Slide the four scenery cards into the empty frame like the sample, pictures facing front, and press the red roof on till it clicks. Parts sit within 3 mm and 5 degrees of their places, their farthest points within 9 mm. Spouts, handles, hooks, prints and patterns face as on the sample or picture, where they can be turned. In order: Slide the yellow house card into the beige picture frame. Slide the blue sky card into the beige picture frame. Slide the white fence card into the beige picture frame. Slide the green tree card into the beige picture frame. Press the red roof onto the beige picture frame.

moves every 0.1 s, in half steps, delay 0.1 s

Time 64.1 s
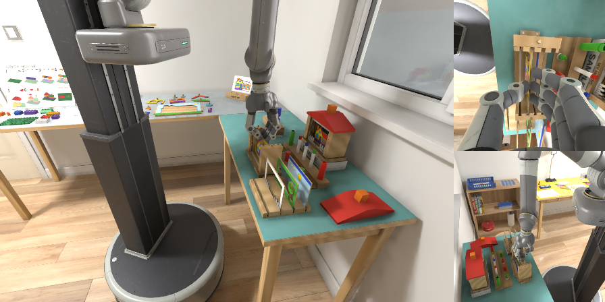C530 R533591437511599502598489517000t500489675i530510678m500510678r470510678e517424427

hold
Rt500516492i500490496m500490496r500491496
R500498500t500506498i500497499m500497499r500497499
Rt500499500i500501500m500501500r500501500
R500498500t500498500i500502500m500502500r500502500
Rt500497500i500503500m500503500r500503500
R500496500t500497500i500504500m500504500r500504500
R500486500t500494500i500505500m500505500r500505500
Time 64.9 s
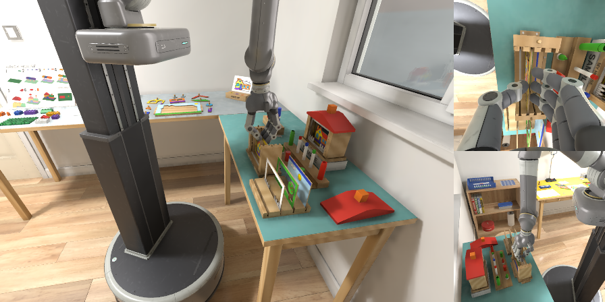C530 R533590437511599502598489517003t500486676i530513678m500513678r470512678e517424427

R502474496t500495500
R508462481
R515454463
R528464435
R538482412
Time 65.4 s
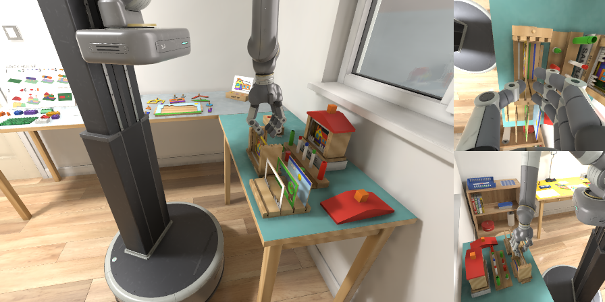C530 R536581431511599502598488517013t500481676i530517678m500517678r470517678e512416426

R543494402
R543498402500502500500
R543500402
R543502402
R542506406
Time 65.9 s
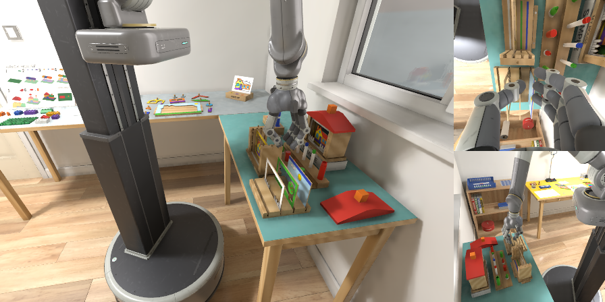C530 R548580404511599502598489516013t500481676i530517678m500517678r470517678e510417410

R537512414498500500500
R527522439
R517526464
R507520485
R502510496
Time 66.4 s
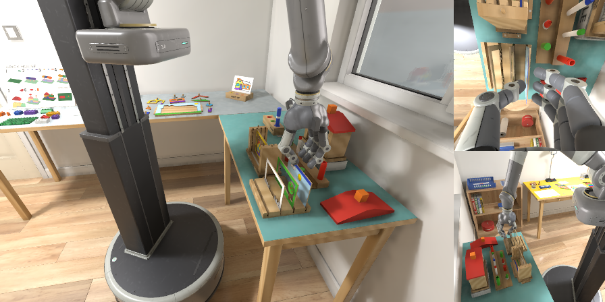C530 R555585387510599502598489516013t500481676i530517678m500517678r470517678e513424399

R500504500
hold
hold
hold
R500506502
R500514502502502502500
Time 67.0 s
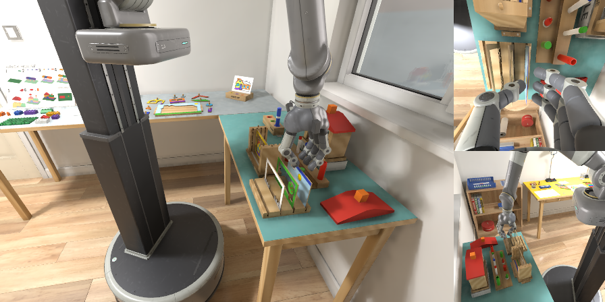C530 R555586387511599501598489516013t500481676i530517678m500517678r470517678e513425398

R502522500
R502526500500500500500
R500520500
R498512502
R500506500
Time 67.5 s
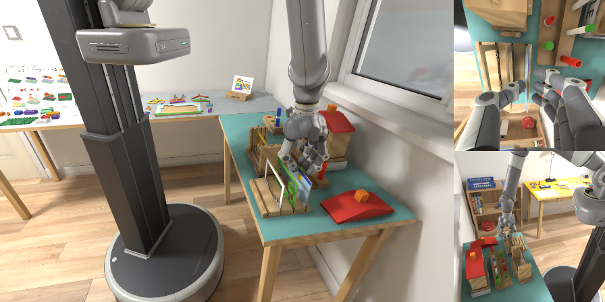C530 R556591387510599502598490516013t500481676i530517678m500517678r470517678e515430397

hold
hold
hold
Rt500506500i500495500m500495500r500495500
hold
Rt500506500i500495500m500495500r500495500
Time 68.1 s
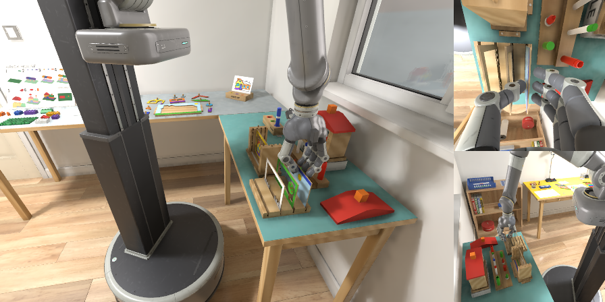C530 R556592387510599502598490516009t500483676i530515678m500515678r470515678e516431397

Rt500506500i500495500m500495500r500495500
Rt500506500i500495500m500495500r500495500
Rt500502500i500499500m500499500r500499500
Rt500509495i500496497m500496497r500496497
Rt500518490i500491495m500491495r500491495
Rt500523487i500488494m500488494r500488494
hold
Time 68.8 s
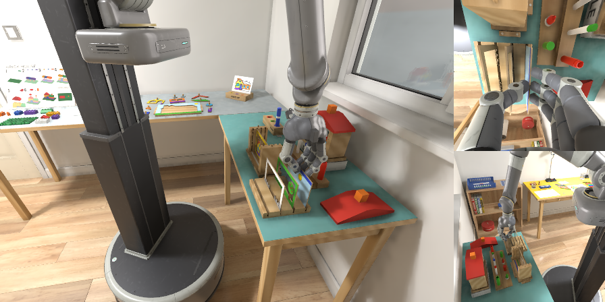C530 R556592387510599502598490516000t500489675i530510677m500510677r470510677e516431397

R500492500r500488495
R500480500
R500460500e488466519
R498434500
R500412500
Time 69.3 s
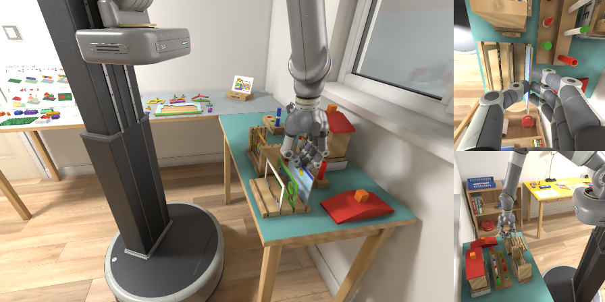C530 R556586387510599502598489516000t500490675i530510677m500510677r470510677e514427398

R498398502
R499398510
R498410526
R496436549
R494466571500498500500
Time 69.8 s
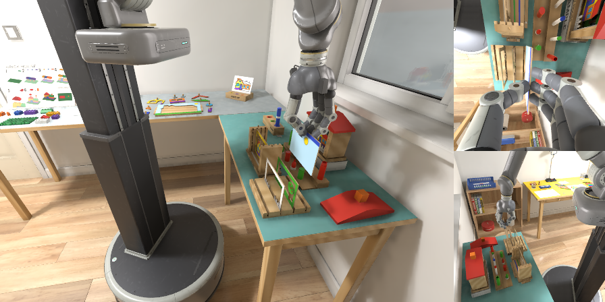C530 R555560391511599502598489516000t500490675i530510677m500510677r470510677e502408408

R490488589
R483498600
R477500606
R469500607
R465498602
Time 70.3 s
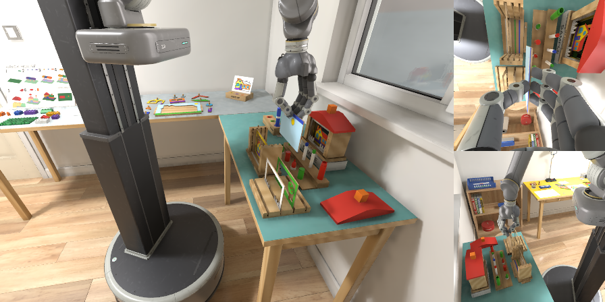C530 R551557417511599502598489517000t500490675i530510677m500510677r470510677e498402423

R462500594
R467508575
R476516550
R488520527
R495516510
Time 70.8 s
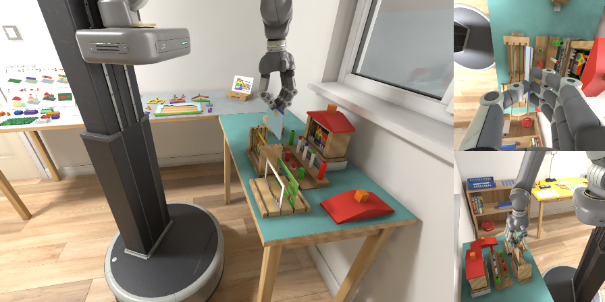C530 R543559438511599502598489517000t500490675i530510677m500510677r470510677e495400438

R498508502
hold
hold
hold
R500502500
R498506500
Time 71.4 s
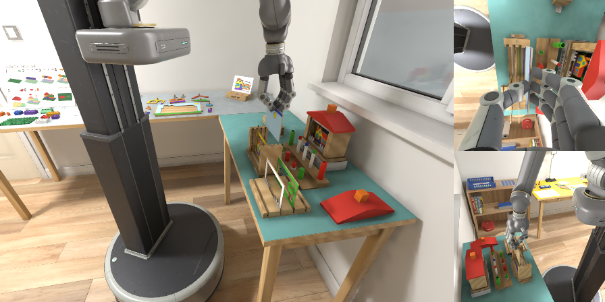C530 R542561438511599502598489517000t500490675i530510677m500510677r470510677e497401438

R498508500500500498500
R498508498
R500508498
R500510500
R500514500
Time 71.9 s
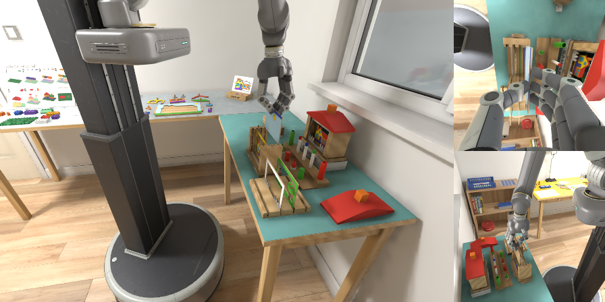C530 R542563438512599502598488517000t500490675i530510677m500510677r470510677e498402437

R498520500
R500530500
R500540500
R500548500
R500554500
